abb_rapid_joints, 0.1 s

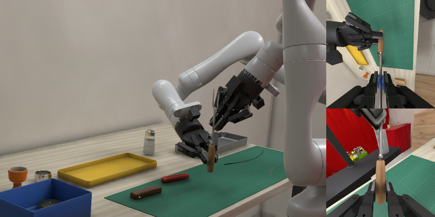R joints 5 68 -31 63 -26 92 111, 419 21 98, -76 51 -40, 62 74 -25, 18. L joints 41 16 -29 106 44 71 23, 375 74 216, 50 25 -83, -83 41 -37, 13. Camera -153 1389 501, 46 -87 -18, -87 -48 7
T_ROB_R: MoveAbsJ [4.8,67.6,-30.9,63.4,-26.3,91.7,111.3], vmax, fine, tool0;
T_ROB_R: g_MoveTo 18.4;
T_ROB_L: MoveAbsJ [40.9,16.2,-28.9,105.9,44.4,70.9,22.8], vmax, fine, tool0;
T_ROB_L: g_MoveTo 13.0;

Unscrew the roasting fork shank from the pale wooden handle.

T_ROB_R: g_MoveTo 0.0;
T_ROB_L: MoveAbsJ [41.4,15.4,-29.2,107.7,45.8,69.7,22.5], vmax, fine, tool0;
T_ROB_L: g_MoveTo 0.0;
